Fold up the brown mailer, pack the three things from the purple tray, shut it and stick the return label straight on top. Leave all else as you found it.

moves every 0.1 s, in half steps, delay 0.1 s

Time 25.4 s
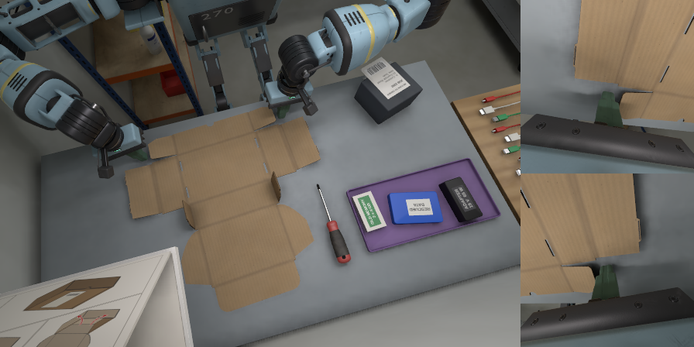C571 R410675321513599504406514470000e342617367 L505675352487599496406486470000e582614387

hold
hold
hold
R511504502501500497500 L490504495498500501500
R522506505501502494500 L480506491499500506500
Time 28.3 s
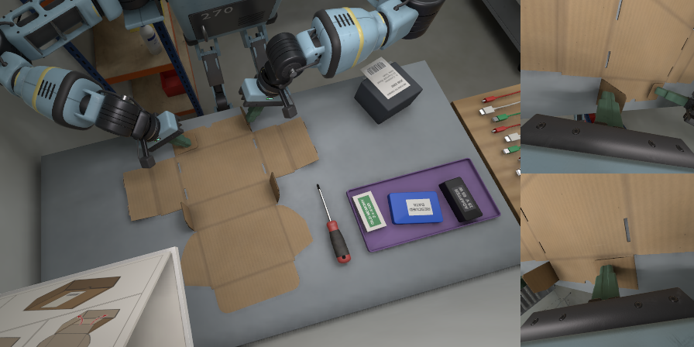C571 R440674331540591512414542473000e349616358 L481667344460591487414458472000e575618381

L473534491
L485522495500500500500
R496492500499500503500 L497498499501500497500
R489472498498500508500 L508472502502500492500
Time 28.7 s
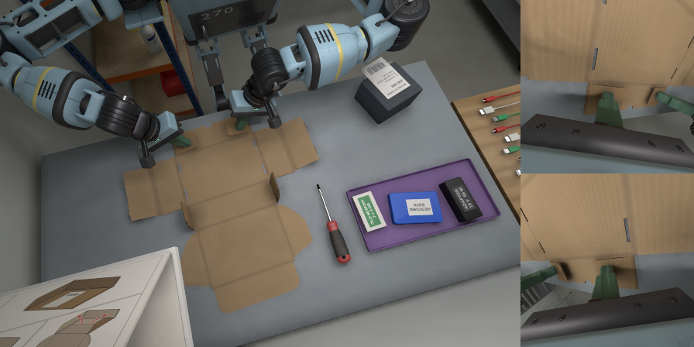C571 R440674331540591512414542473000e349616358 L475674342460591487414458472000e569621378

R477442491495500518500 L523440507505500482500
R467422490492502524538 L536422508508502476540e490428499
R469424496492512529500 L548426500506512472540e489426502
R484438508495526529500 L552440486505526471540
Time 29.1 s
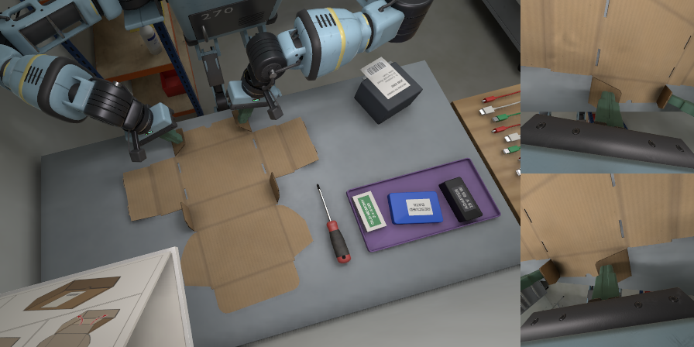C571 R436662329530595509409531472003e350612358 L479663343471595491409470471006e567611377

R521462529498544520500 L542462461500544478540
R556482547501560509500 L528480440494560487540
R572490554500566504500 L523490428493566493540
R573492555501568502500e559460462 L522492427493568493526
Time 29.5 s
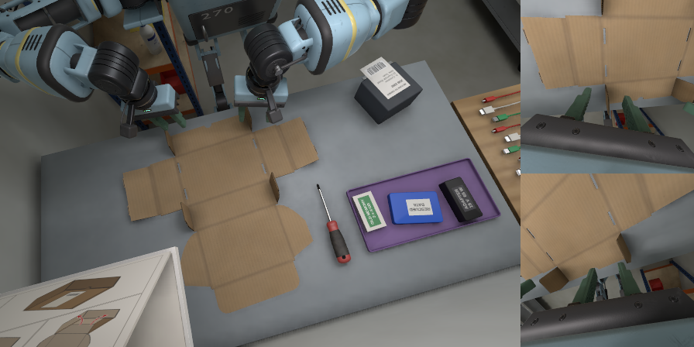C571 R440653335517599500401517502038e356605353 L488653336485599497401485502064e563605377

R573498555501570502500 L520496428493568493500
R572504556501570502500 L520500428491568494500
R572512556501568502500 L522506427491568494500
R572518556500568500500e607458467 L522512427491568494500e446502487
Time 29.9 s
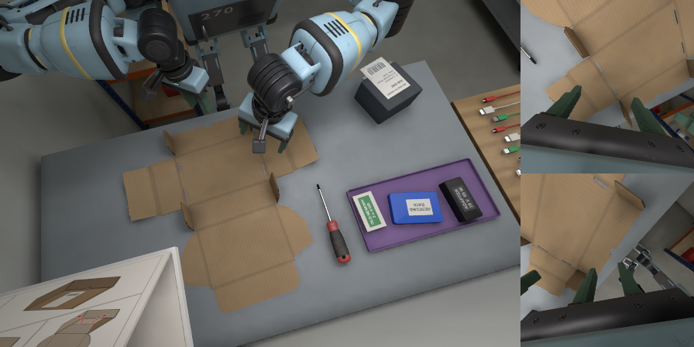C571 R456653348513599492415515551038e372596344 L493652320489599500415490551090e555607373

R569522556500568500500e614460475 L520516428491568494500
R568522554501568502500e621468482 L519514429490566492500
R558520546501558502500e607480489 L516514440493556493500
R540514534500542500500e574484498 L513510456494540494500
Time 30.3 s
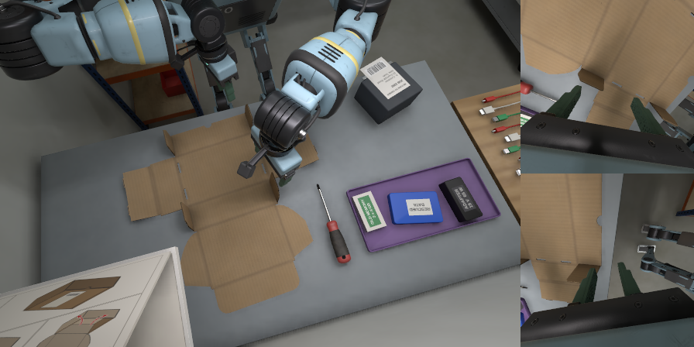C571 R471657360506599487451514586038e398587338 L497654304493600500451497587090e541608370

R523508518499524498500e540492500 L507506474495524496500
R510502508 L502502489
R501500502502502499500 L500500496497502499500
hold
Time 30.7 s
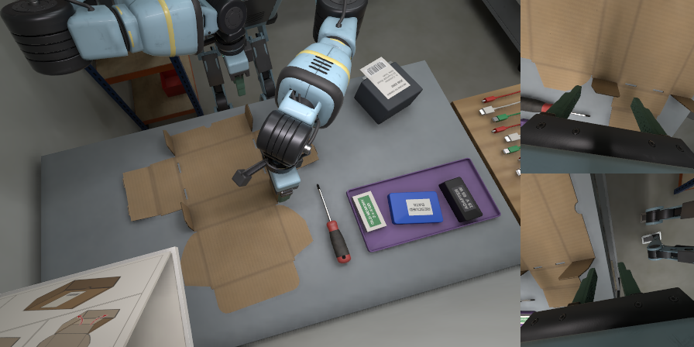C571 R477659365504599486470514594038e409585338 L499656298495600499470499595090e533609369

hold
R502504499 L500516500501500497500
R501512497 L498534501502500496500
R500522496 L496554500503498493500
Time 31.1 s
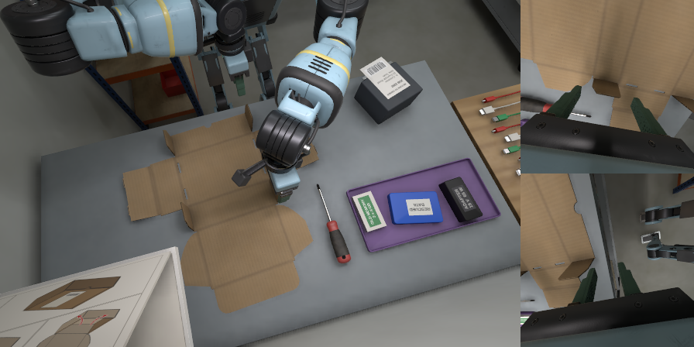C571 R477660365504599487471514595038e409586338 L499657298496600498470500595090e533610369

R500530496 L496568500503498493500
R501532494500498500500 L497566502
R501532494 L498554501499500498500
R500524496 L500540500
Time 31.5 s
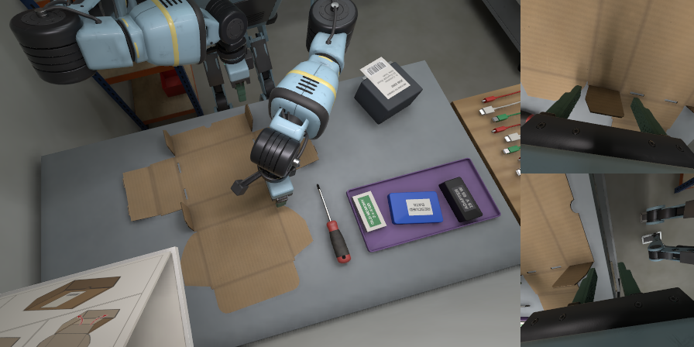C571 R477666364504599487470514594038e410590336 L498670298499600501469499595090e530617369

R500514496 L500528500
R504506488 L500514500
R508502479497500499500
R507492477488500496500e502484506
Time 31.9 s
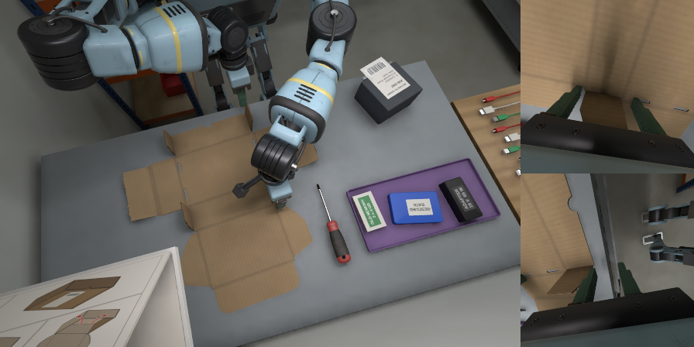C571 R478669362504599487470514594038e410592335 L498675298500600500469500595089e530620369

R507482477477500493500
R509480470470500491500
R511482465467500490500
R511484457466500488500
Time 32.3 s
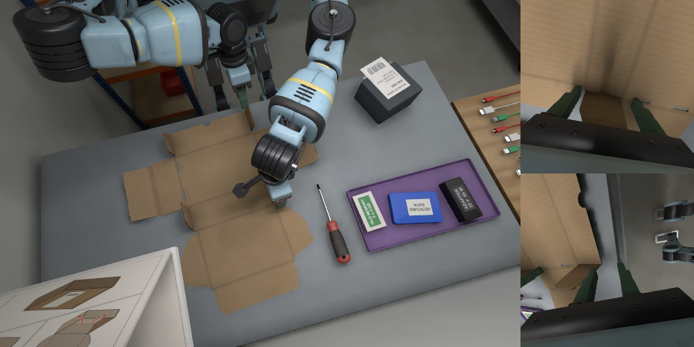C571 R479666358509596473470528591036e411588337 L498675298500600500469500595089e530620369

R513488454467502490500
R513494454469502492500
R513498456473500491500e515492505
R510500460485500495500
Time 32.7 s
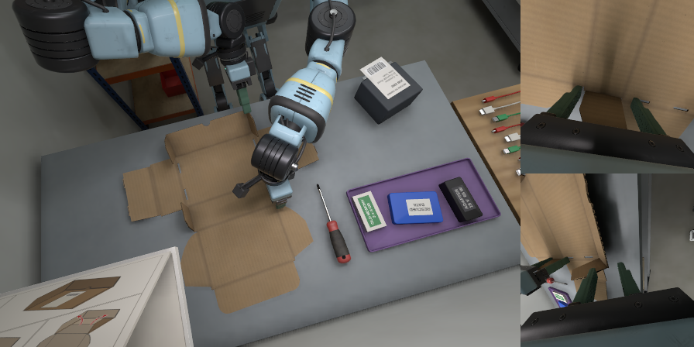C571 R482663350516586451474551582037e414585338 L498675298500600500469500595089e530620369

R508502464496500500492
R507504462
R505506463501502502492
R503508467
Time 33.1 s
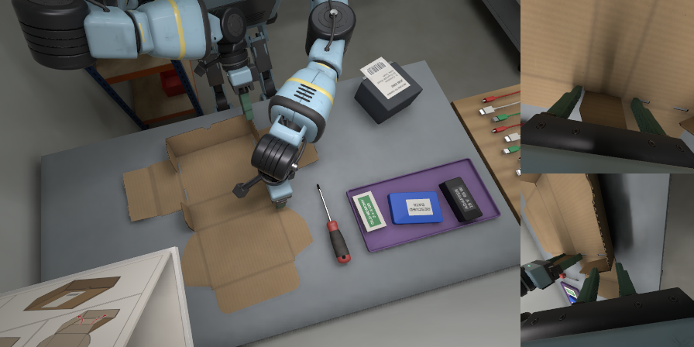C571 R484661343518581445475558577030e413584339 L498675298500600500469500595089e530620369

R501512476503500501500
R500510486 L500502500
L500492500
L499474498
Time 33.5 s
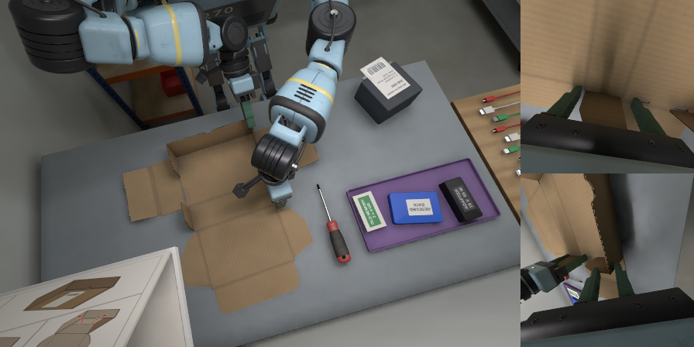C571 R485661338518581445475558577026e412585338 L498675298500600500469500595090e530620369

L501458497
L499464498
L500478500500500500490
L499490506
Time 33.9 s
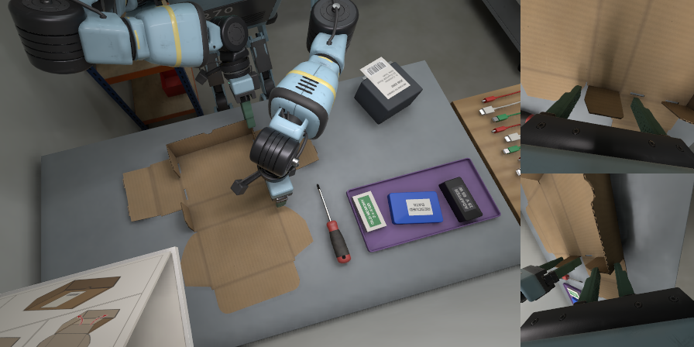C571 R485661338518581445475558577026e411585338 L498669298500600500469500595090e530616369

L496494512e522488500
L494488516
L492478521
R497508499 L489474528
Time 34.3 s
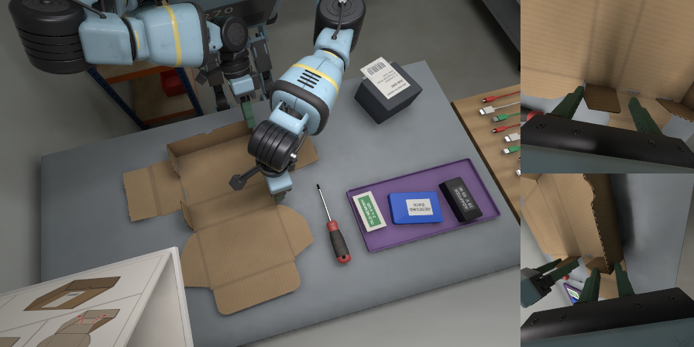C571 R485661338518581445475558577026e411585338 L498666300500600499469501595081e534614369

L488476534504500502500
L488478536509500504500
L487480539515502505495
L484488541520502506500
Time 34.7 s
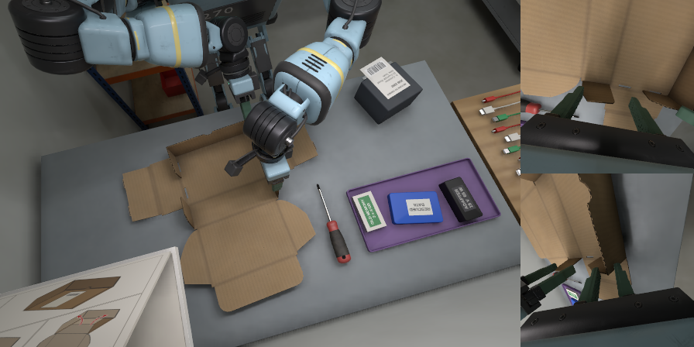C571 R485662339518582445475557578026e411585338 L496660306500600500469500595082e540610370

L482496542523500507491
L484504541523500507500
L486512537521502508493
L489520531
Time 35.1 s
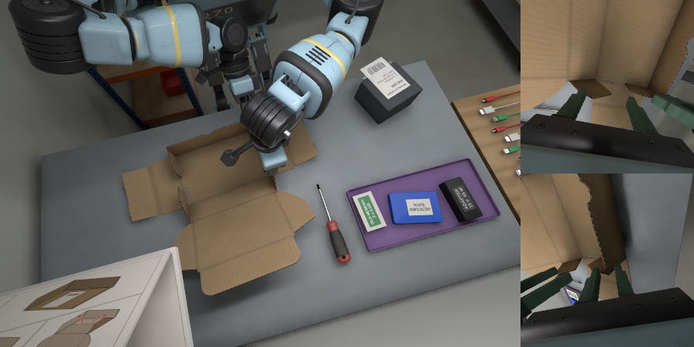C571 R485662339518582445475557578026e411585338 L494655313497599511469489594071e540609370

L489526528511500502497
L491532527e512514500
L493534526e518516503
L496534517e513518501
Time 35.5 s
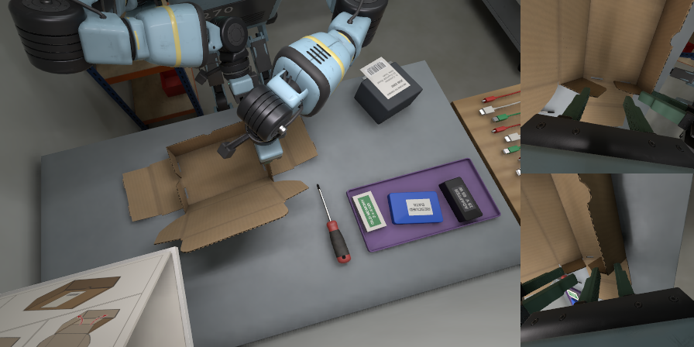C571 R485662339518582445475558578026e411585338 L491655319495599515469484594061e543610370

L500530504
hold
hold
L499530503496488498494
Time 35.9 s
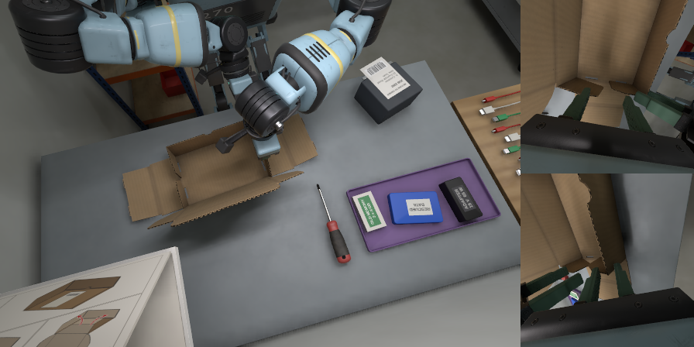C571 R485662339518582445475558578026e411585338 L491656322495599516470484594060e544610370

L496532509484480494492
L499528513481484493500
L499524510485492495500
L499522506492498498500
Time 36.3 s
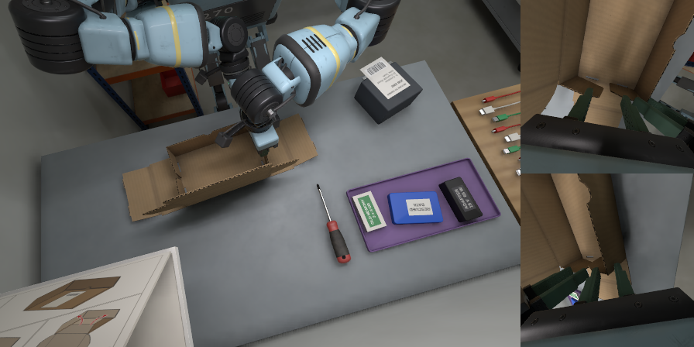C571 R485662339518582445475558578026e411585338 L490659323499600504461496592051e549610371

R501502497 L501518502
R499492506 L502516499503498501500
R493478512501498502490
R474462512506490506474e460468516
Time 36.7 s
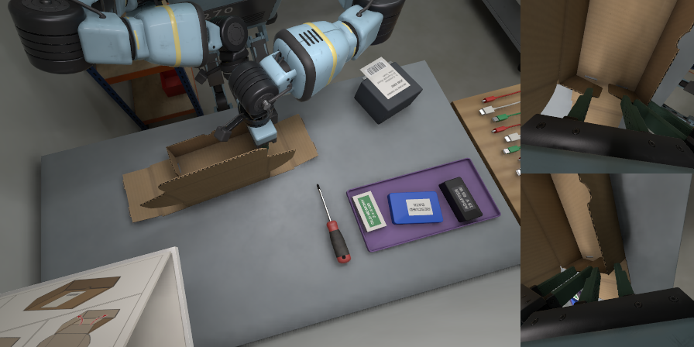C571 R484661339518582445475557578025e411585338 L490660325500600499460501591051e551610372

R452452507510480512500e420484513
R434462490516468518500e387516508
R420480468522458524500
R416486458523454525500
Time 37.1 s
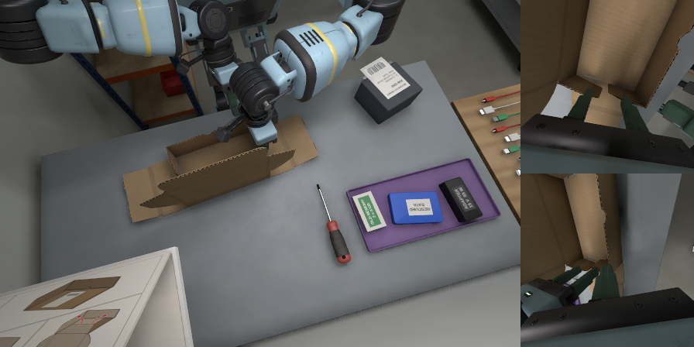C571 R475652340517587454459549577000e395583341 L490660325500600499459501591051e551610372

R418484457522454527500e404540521
R417486456519454526500e420544520
R414490451518454524500e434534523
R414492448510456512500e431532532
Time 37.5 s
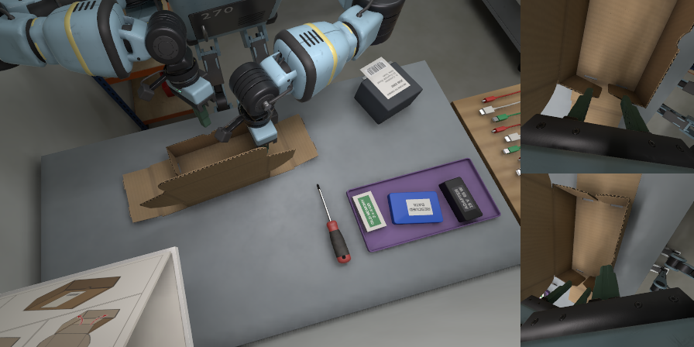C571 R456649331512596474427526563000e373591345 L490660325500600499459501591051e551610372

R418496446503460501500e424536541
R417500444497462495500
R419502440496462493500
R421502439496462493500
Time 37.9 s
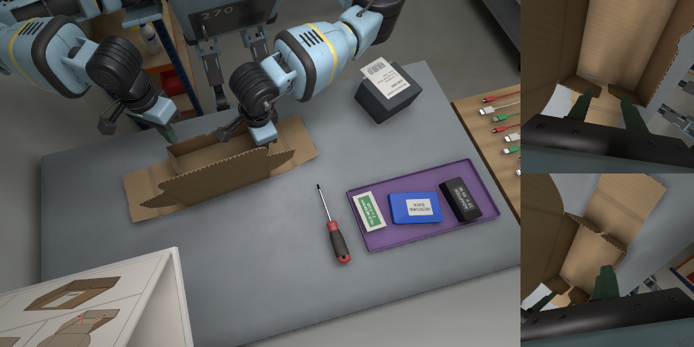C571 R437647319515597481410522538000e356599354 L490660325500600499459501591051e551610372

R422504441497462495500
R424510440497462495500
R427522438496462493500
R435536435496462493500e491518508
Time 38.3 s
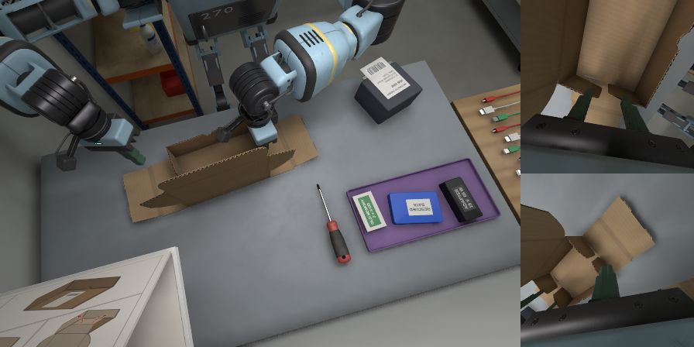C571 R420648306525596485404527510000e347607362 L490660325500600499459501591051e551610372

R443548437496462493500e501512497
R450556437496464493500e509510487
R454560439496466493500e517512478
R465550453497472495500e517514478
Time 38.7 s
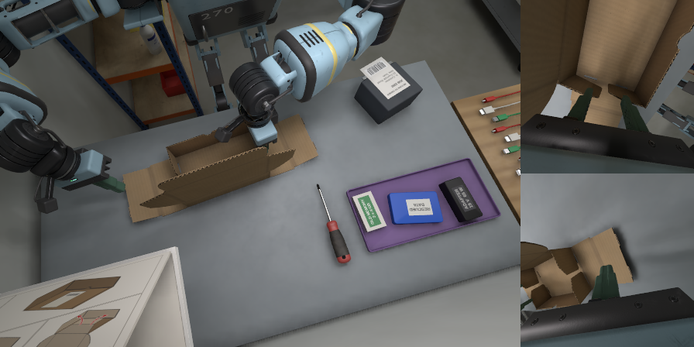C571 R407658292534594491407532482000e346611362 L490660325500600499459501591051e551610372

R478532469498480497500
R489516483497490499500
hold
hold
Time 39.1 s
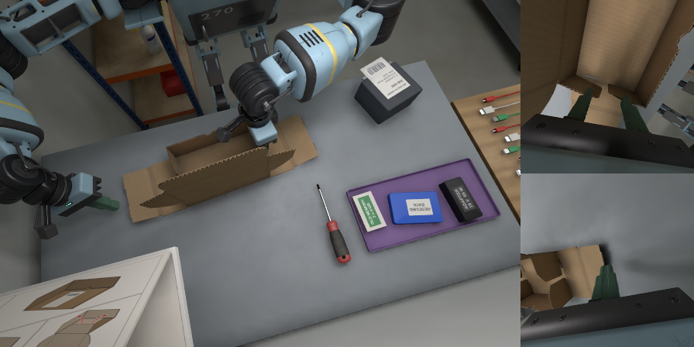C571 R401666285538592496412535467000e349613358 L490660325500600499459501591051e551610372

R501510497498500504500 L498514501
R502520496498500508500 L498514504
R507532496497500514500
R508540497494502516500
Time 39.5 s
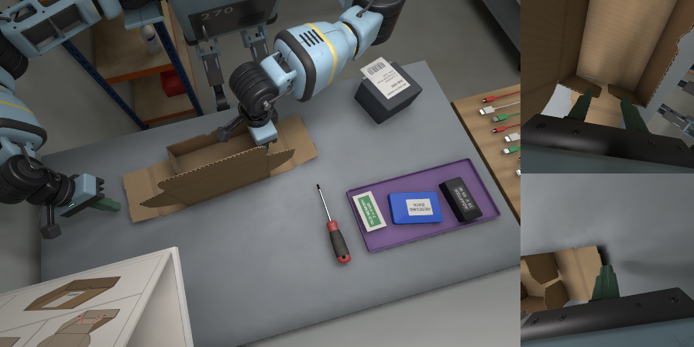C571 R401668284535594494411531467000e350613357 L490660325500600499459501591051e551610372

R504536500494500513500
R503524501498500508500
R508512502
R515502505497500499500
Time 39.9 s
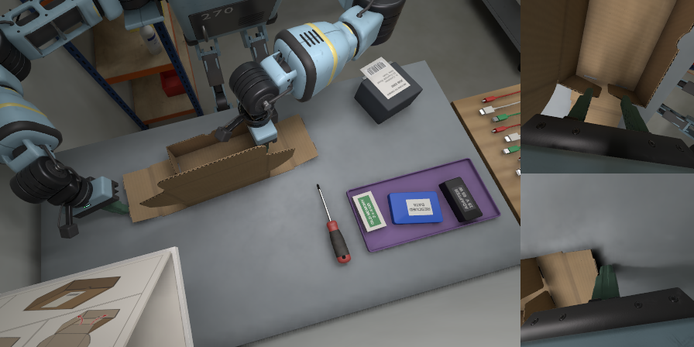C571 R403675284526596491408521466000e351614356 L490660325500600499459501591051e551610372

R515490505495502492500
R512476504491504482534
R520458506497502473500
R530444509506500465540
